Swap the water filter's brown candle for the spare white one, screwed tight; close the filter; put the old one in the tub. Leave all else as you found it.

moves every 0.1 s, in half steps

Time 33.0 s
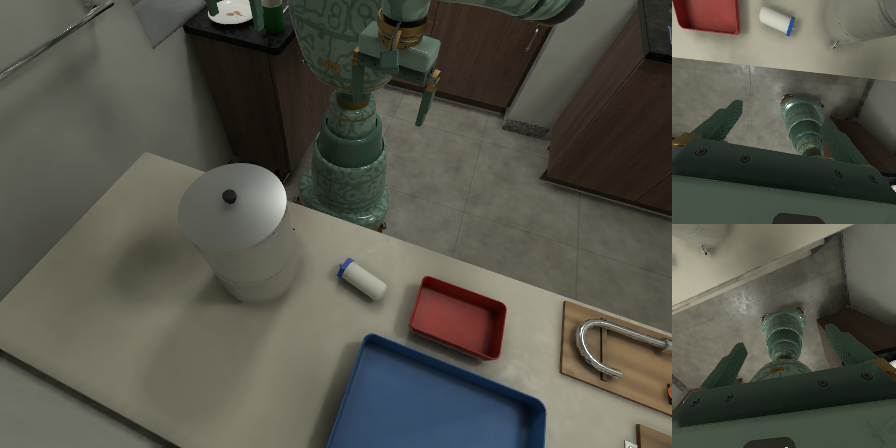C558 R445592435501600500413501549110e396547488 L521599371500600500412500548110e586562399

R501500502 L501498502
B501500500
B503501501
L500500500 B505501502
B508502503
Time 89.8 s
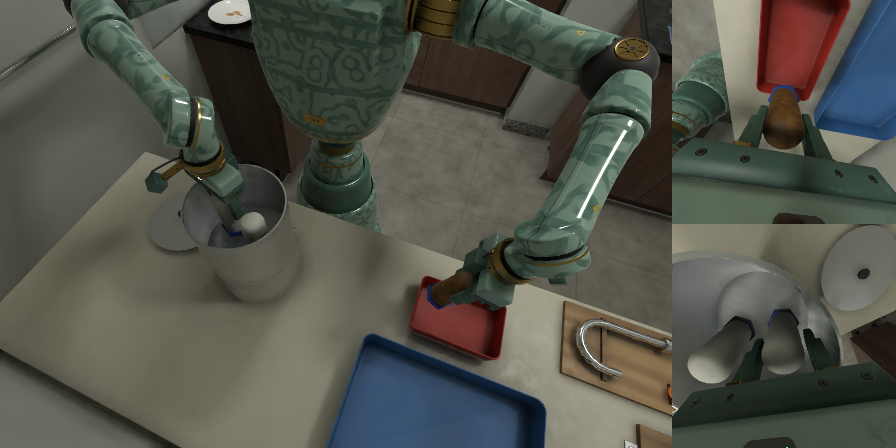C558 R444636345500600500420500560052e400567400 L556649309475596510463500407045e603574364

R501498502500490500488
R501500502500522500500
R500500500500550500500
R500500500500582500500
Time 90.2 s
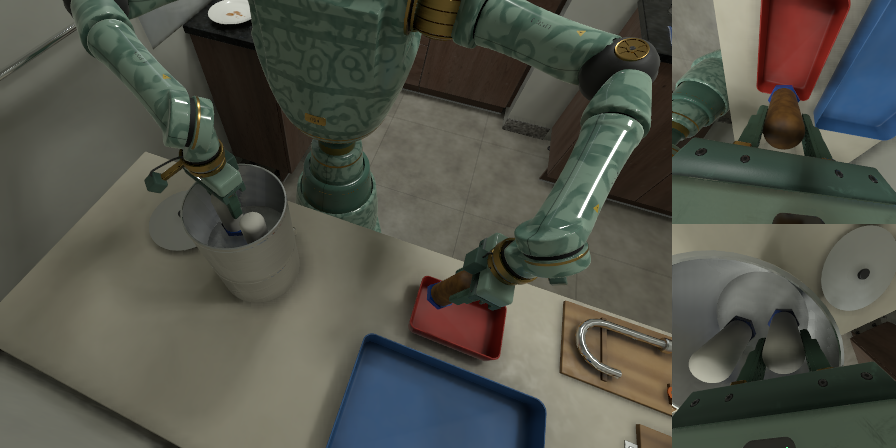C558 R444636345500600500427500568044e400567400 L556649309475596510463500407045e603574364

R501500502500604500495
R501500502500616500500
R499500502500618500500
R499500502500618500500
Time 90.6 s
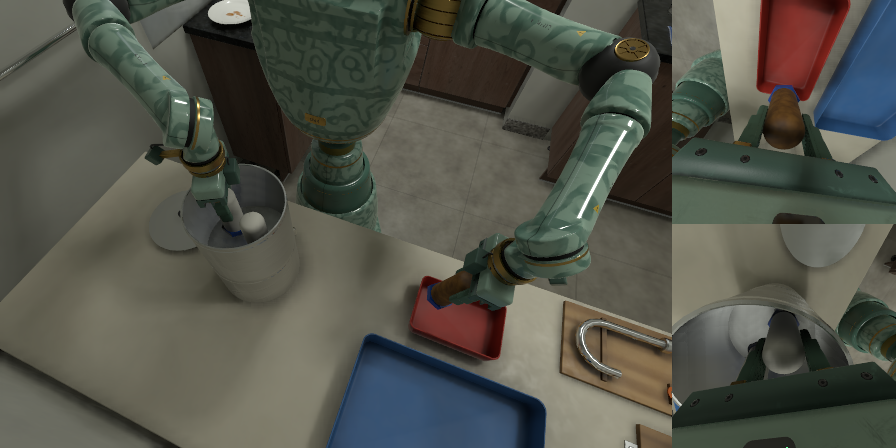C558 R444636345500600500497500600044e399569400 L556649309475596510463500407045e603574364

R499500502500618500500
R501500502500618500500
R501500502500618500500
R501500502500618500500
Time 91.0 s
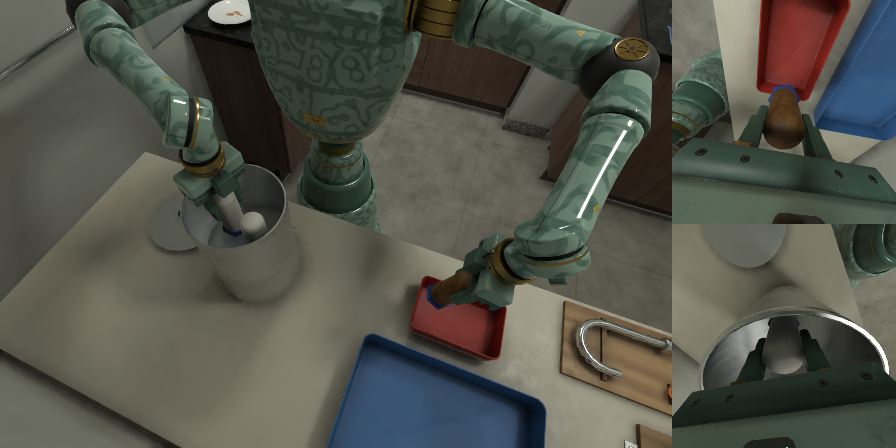C558 R444636345501600500574500568044e399572400 L556649309475596510463500407045e603574364

R501500504500618500500
R501498504500618500500e496522501
R501498504500618500500
R501498502500618500500
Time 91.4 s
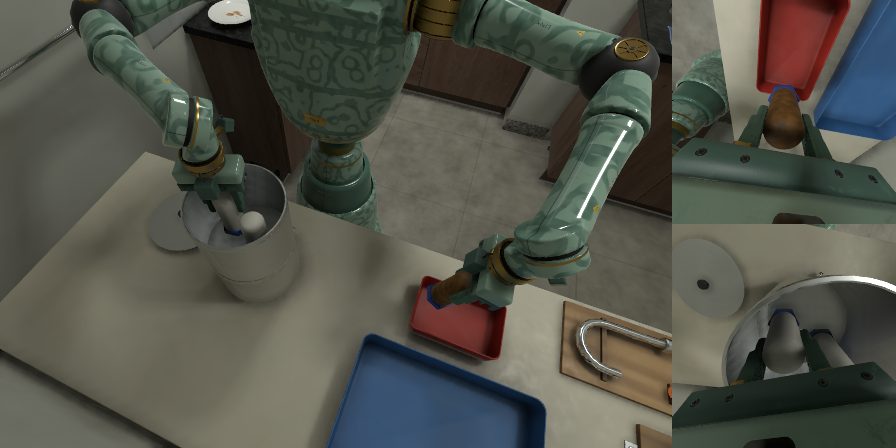C558 R444636345500600500599500488044e398576401 L556649309475596510462500407045e603574364

R502498501500618500500
R502498501500618500500
R502498501500618500500
R502498501500618500500
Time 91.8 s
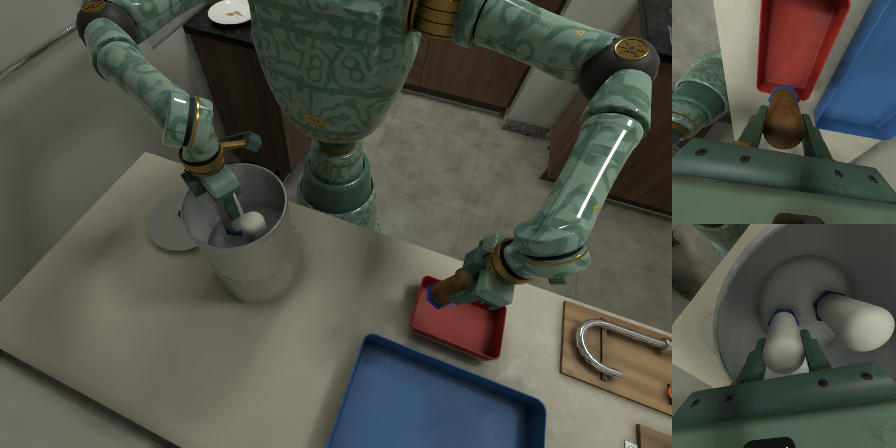C558 R444636345500600500556500417044e398580401 L556649309475596510462500407045e603574364

R502498501500618500500e504530499
R504498499500618500500
R504498499500618500500
R504498499499618498500
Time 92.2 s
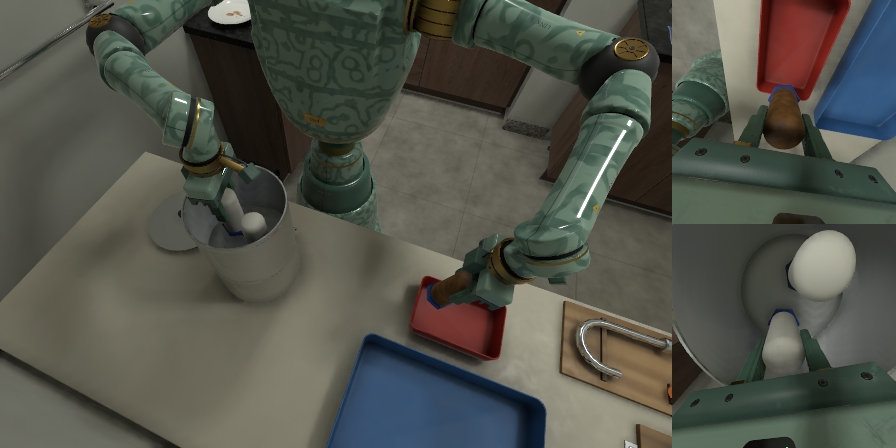C558 R444636345500600500475500403044e398586401 L556649309475596510462500407045e603574364

R502498499499614498500
R502498499498594499500
R502496499498568499500
R502496499498536499500
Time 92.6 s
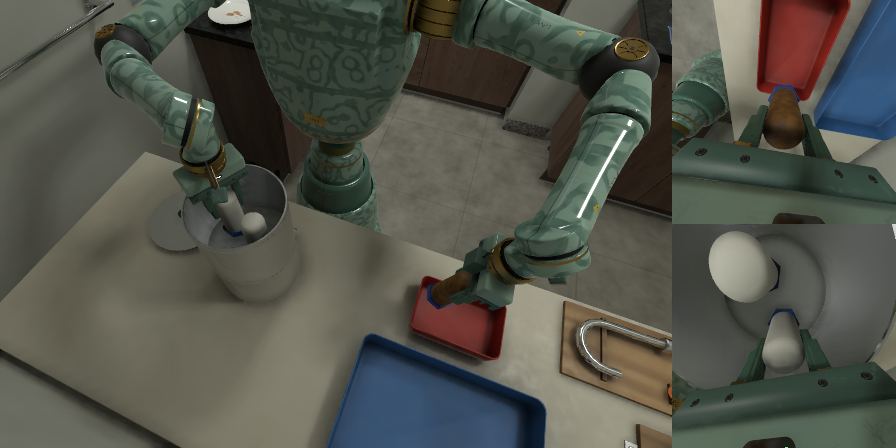C558 R444636345500600501419500441044e399590401 L556649309475596510463500407045e603574364

R502496499498514499500
hold
hold
R502496499498476501510
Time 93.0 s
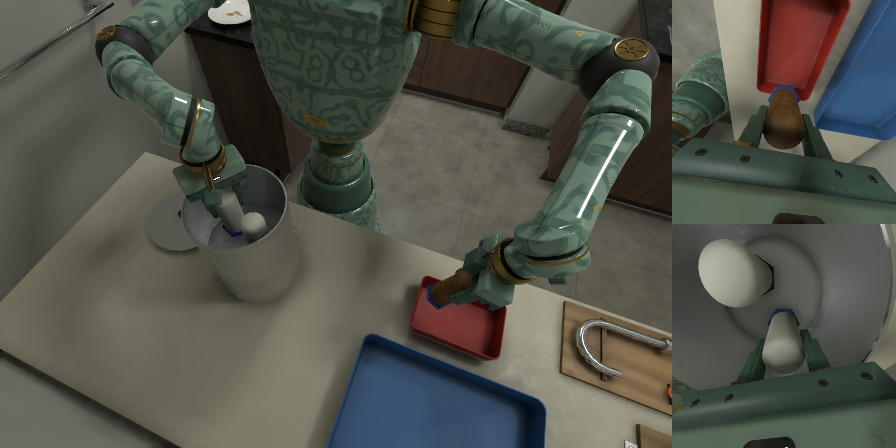C558 R444636345500600501416500446044e399590401 L556649309475596510463500407045e603574364

R502498499498448501508
R502498499500416500500
R498500501500394500500
R498498501500384500500
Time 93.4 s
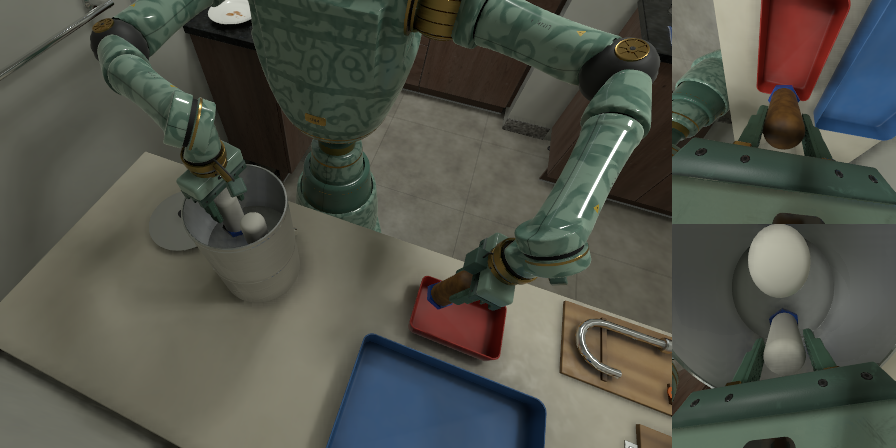C558 R444636345500600500456500410052e399586400 L556649309475596510463500407045e603574364

R499500502500382500500
R501498502500382500500
R501498502500382500500
R501498502500382500500e498484501
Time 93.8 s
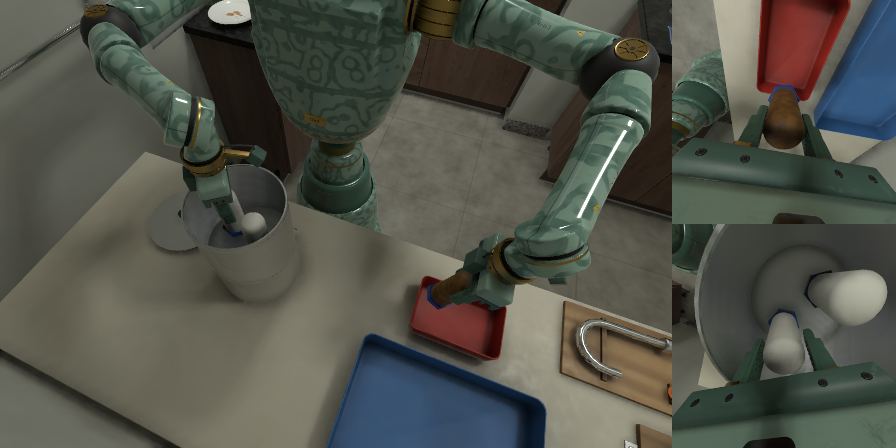C558 R444636345500600500539500408052e398581400 L556649309475596510463500407045e603574364

R499500502500382500500
R499500502500382500500
R500498500500382500500
R500498500500382500500
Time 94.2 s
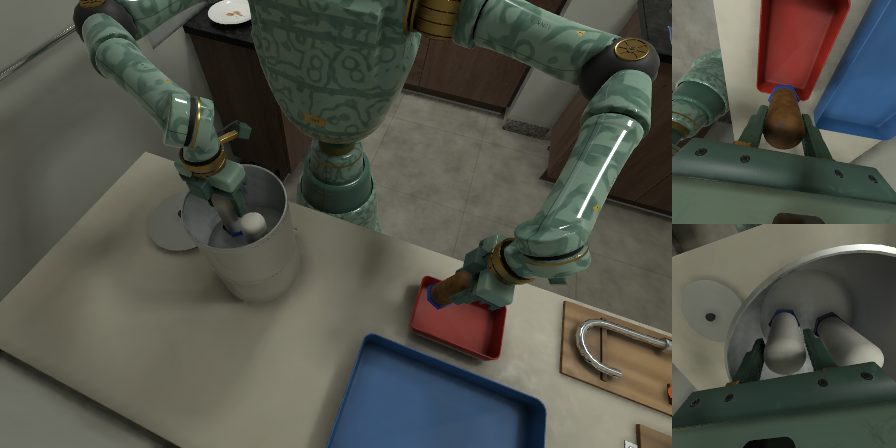C558 R444636345500600500595500470052e398577400 L556649309475596510462500407045e603574364

R501500502500382500500
R499500502500382500500
R499498502500382500500
R500498500500382500500
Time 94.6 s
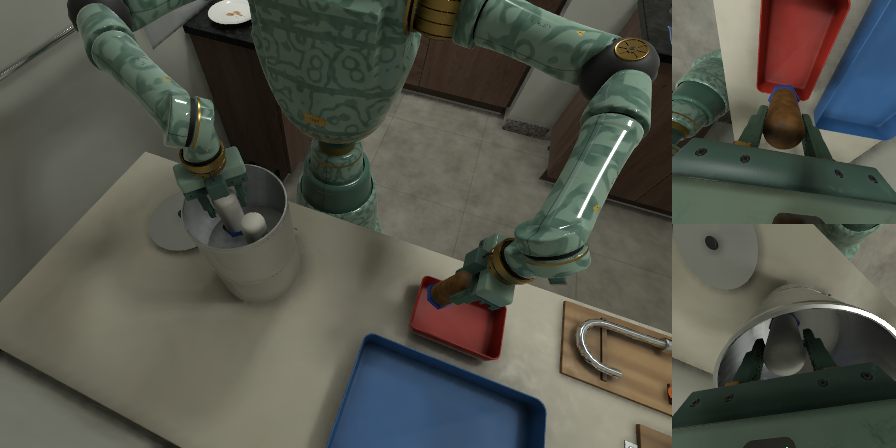C558 R444636345500600500590500543052e398573400 L556649309475596510463500407045e603574364

R500498500500382500500
R501500502500382500500
R501500502500386500500
R499498502500404500500
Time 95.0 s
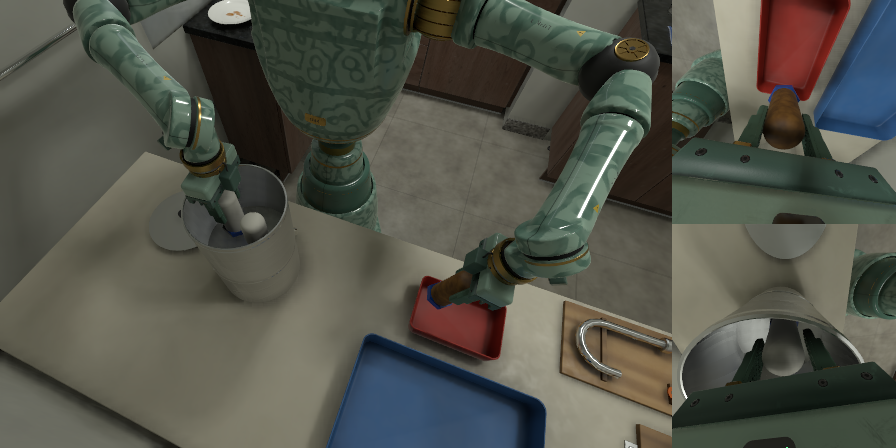C558 R444636345500600500517500598052e399569400 L556649309475596510463500407045e603574364

R500498500500430500500
R501498502500462500500
R501498502500490500460
R499498502500520500460e496510501
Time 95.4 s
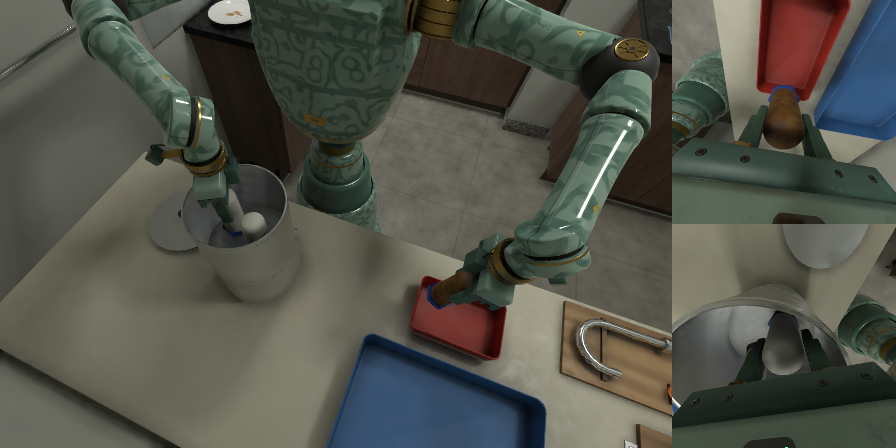C558 R444636345500600500485500599044e399568400 L556649309475596510463500407045e603574364

R500500500500544500490
R500500500500572500490
R500500500500592500490
R500500500500602500500
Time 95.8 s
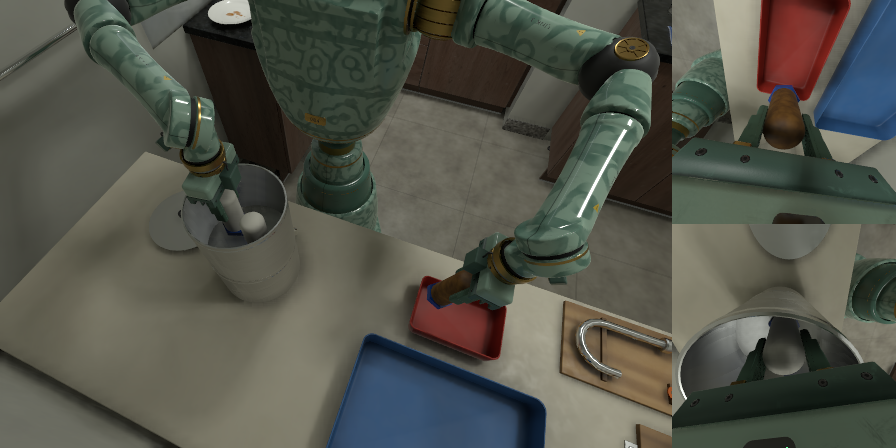C558 R444636345500600500531500595044e399571400 L556649309475596510463500407045e603574364

R500500500500602500500
R500500500500604500500
R500500500500604500500
R500500500500604500500
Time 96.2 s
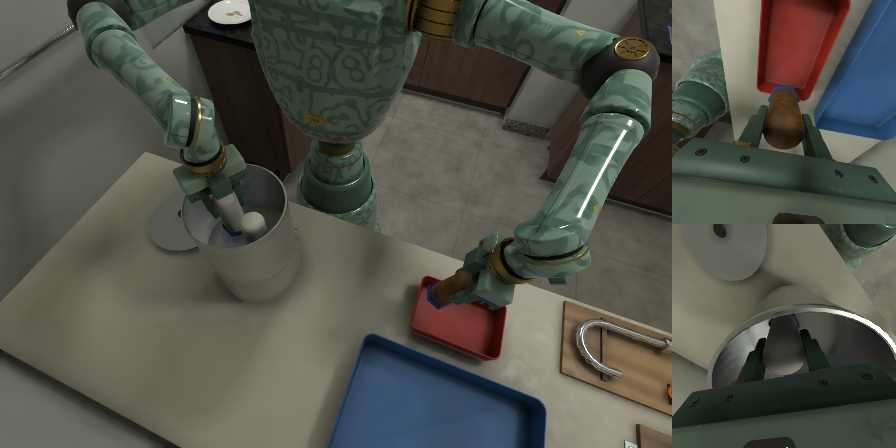C558 R444636345500600500583500556044e399573400 L556649309475596510463500407045e603574364

R500502500500604500500
R500502500500602500500
R500504500500602500500
R500504500500604500500e498526501
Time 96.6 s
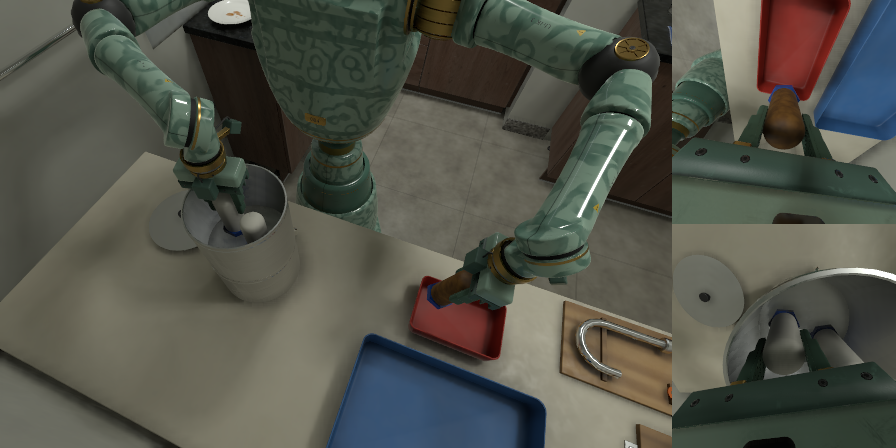C558 R444636345500600500597500476044e398576400 L556649309475596510463500407045e603574364

R500506500500604500500
R500506500498604501500
R500506500498602501500
R500508500498596501500
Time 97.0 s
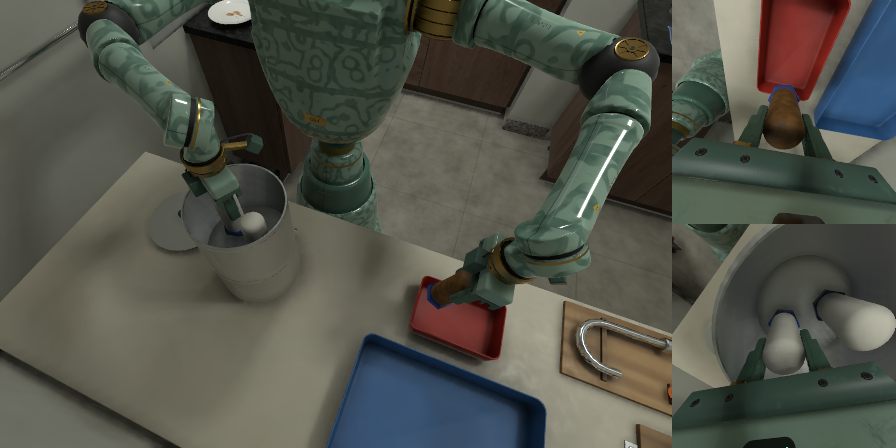C558 R444636345500600500562500421044e398581400 L556649309475596510462500407045e603574364

R500508500498588501500
R500510500498574501500
R500510500498560501500
R500510500498544501500
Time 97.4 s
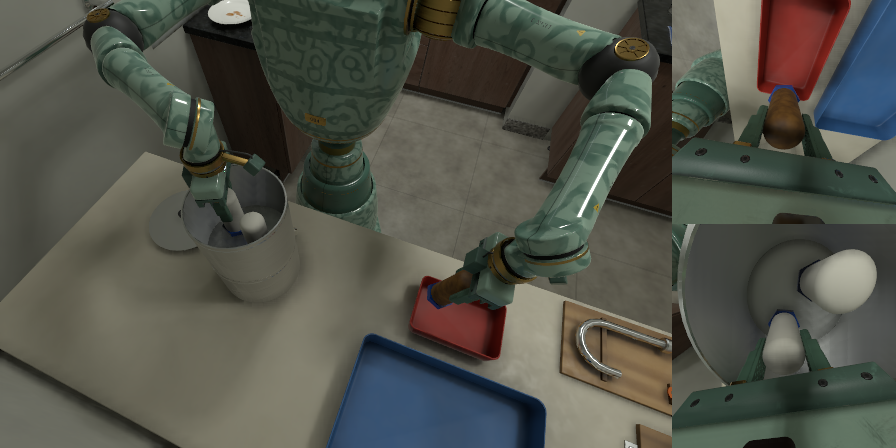C558 R444637345500600500503500400044e398584401 L556649309475596510463500407045e603574364

R500510500498534501500
R500510500498526501500
R500510500498522501500
R500510500498516501500
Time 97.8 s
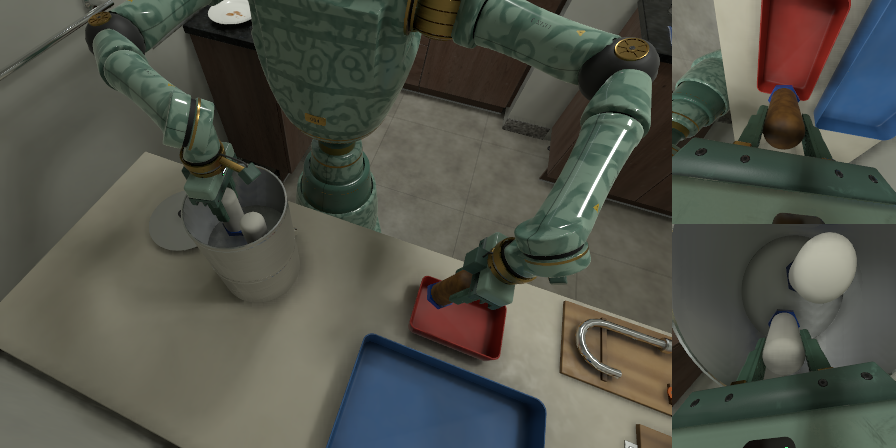C558 R444637345500600500483500401044e398585401 L556649309475596510463500407045e603574364

R500510500498510501500
R500510500498508501500
R500510500498508501500
R500500500500500500500
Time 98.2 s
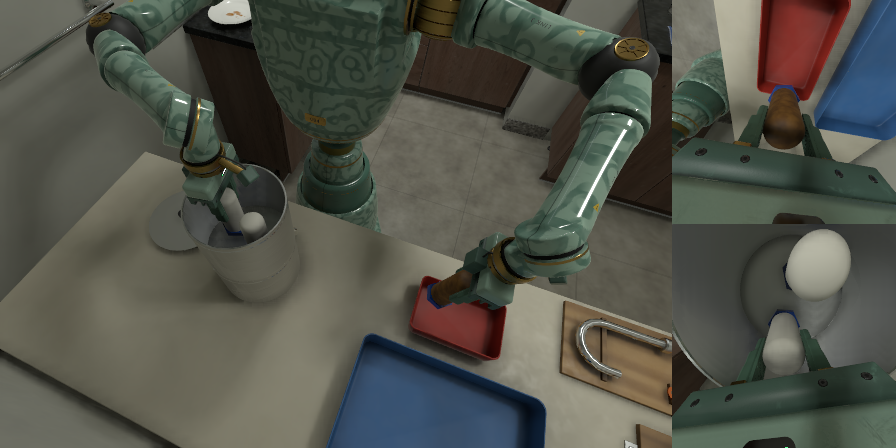C558 R444637345500600500478500402044e398585401 L556649309475596510463500407045e603574364

hold
hold
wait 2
R500502500500502500500
R500504500500504500500
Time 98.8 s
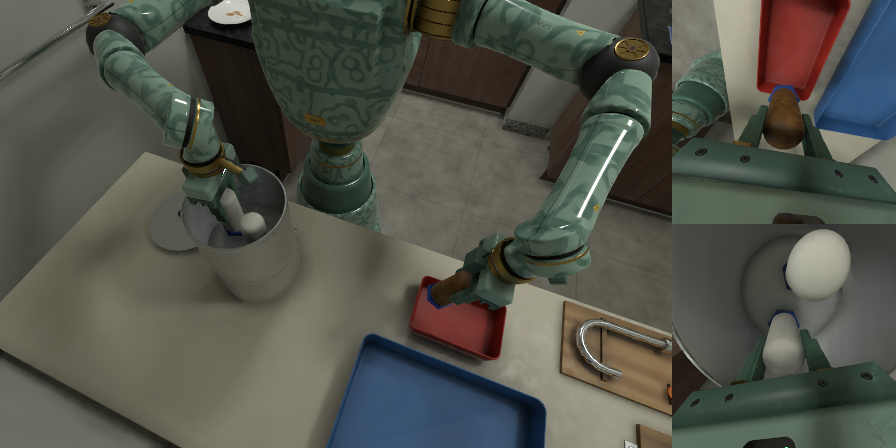C558 R444637345500600500478500402044e398585401 L556649309475596510463500407045e603574364

R500504500500506500500
R500504500500504500510
hold
hold
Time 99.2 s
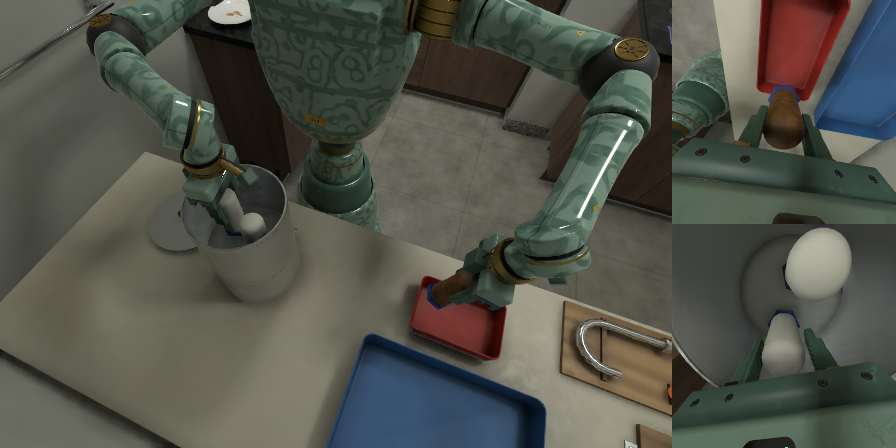C558 R444637345500600500477500403054e398585401 L556649309475596510463500407045e603574364

R501500502500502500500
R501494502
R499474502
R498448501
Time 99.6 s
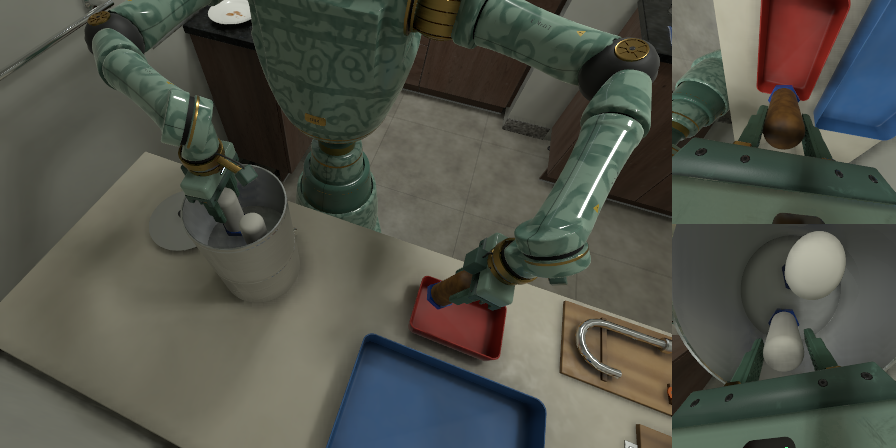C558 R444634345500600500476500403054e398584401 L556649309475596510463500407045e603574364

R498418501
R495398504500496500500
R475412516500470500500
R452442527500438500500
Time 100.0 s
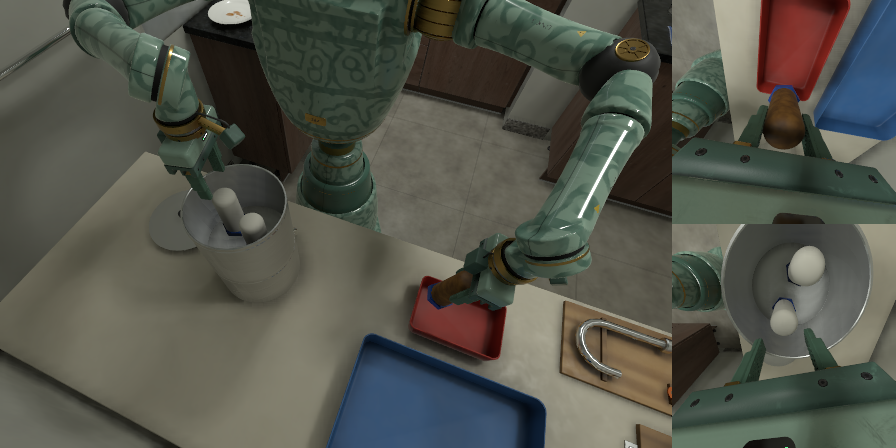C558 R442617346500600500484500401054e396572402 L556649309475596510463500407045e603574364

R437474533500412500500
R431492537502402499500
R434506538502396501500
R435514535500396500500
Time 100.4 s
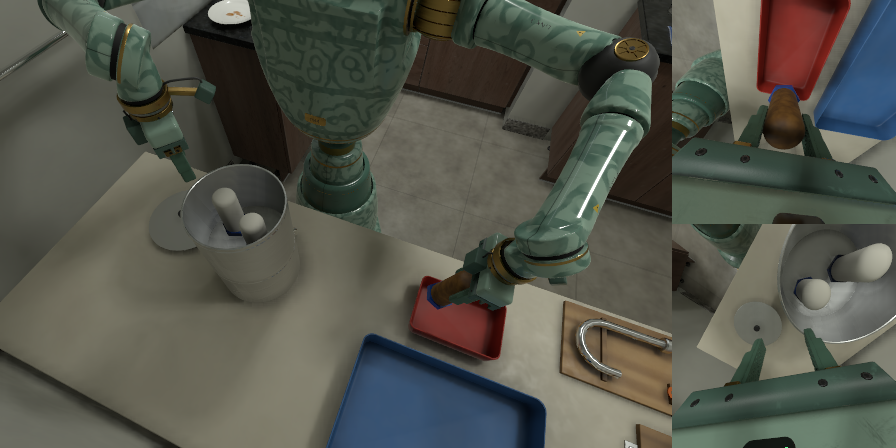C558 R429615353500600500550500413054e386567411 L556649309475596510463500407045e603574364

R441528534500396500500
R444540531500396500500
R452550527500394500500
R457556525500394500500
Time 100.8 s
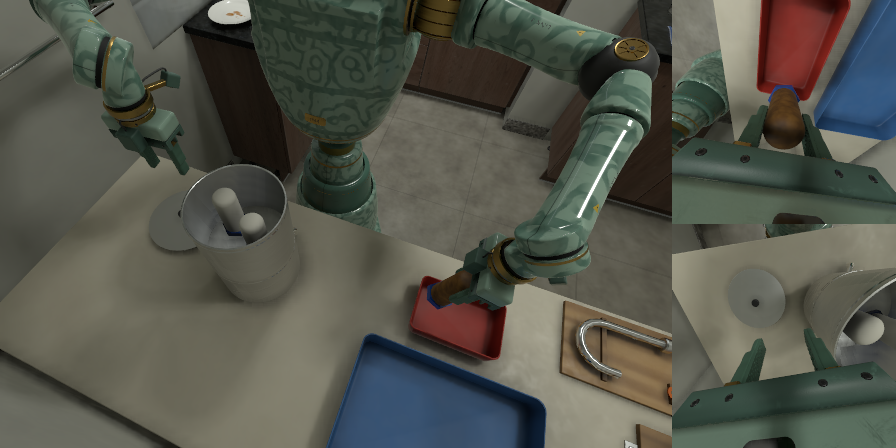C558 R416624360500600500598500481054e377568420 L556649309475596510463500407045e603574364

R463560523502396499500
R464562521500396500500
R466564518500394500500
R470566517500396500500
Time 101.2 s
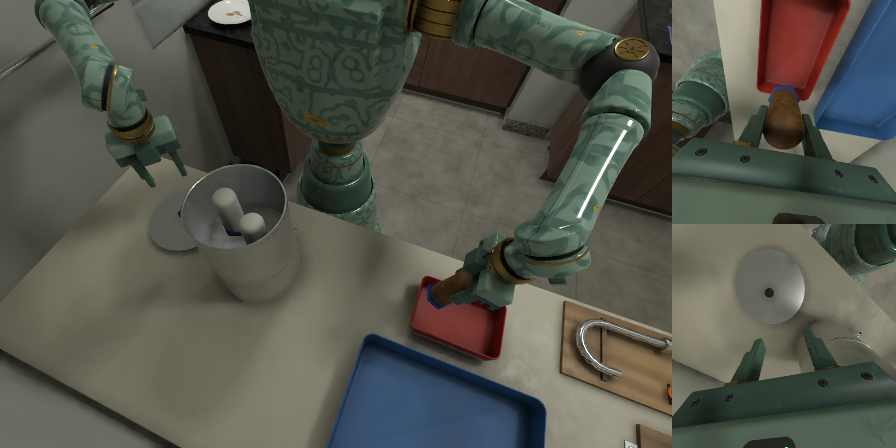C558 R408637364500600500584500554054e373571425 L556649309475596510463500407045e603574364

R473568516500396500500
R473568516499396498500
R475568516499396498500
R475570516499396498500
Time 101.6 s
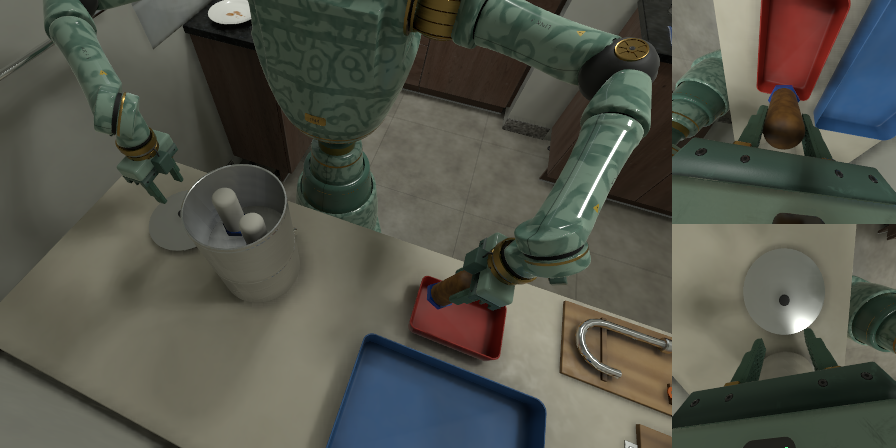C558 R403650367500600500533500594054e371576428 L556649309475596510463500407045e603574364

R475570516498394501500
R477568515498396501500
R481562512500406500500
R482554511500420500500
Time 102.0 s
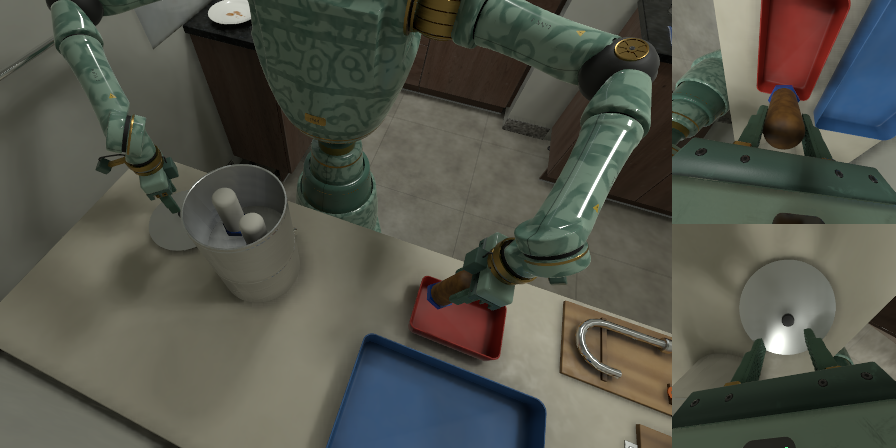C558 R398666370500600500455500589054e370581429 L556649309475596510463500407045e603574364

R488538508500440500500
R492524507500460500500
R497510503498480501500
hold
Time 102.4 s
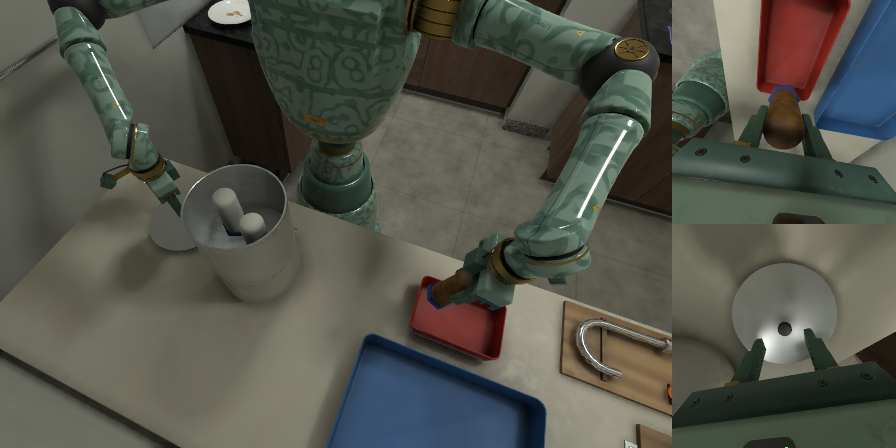C558 R396671371500600500434500575054e370583429 L556649309475596510463500407045e603574364

hold
hold
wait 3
R501518502499500498478
R501536502
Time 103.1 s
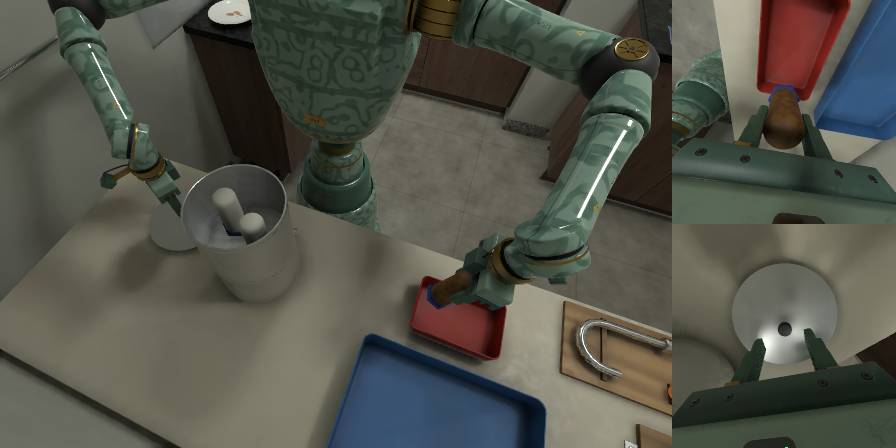C558 R396671370500600500434500575054e370584429 L556649309475596510463500407045e603574364

R501544504502500499500
R501542502
R501536502
R501528502
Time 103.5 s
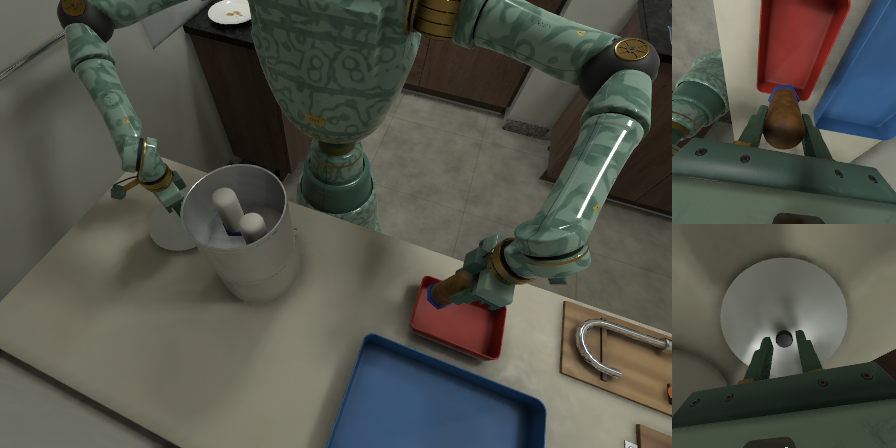C558 R397681371500600501434499575032e372589427 L556649309475596510462500407045e603574364

R501516502
R501506502498500501467
hold
hold
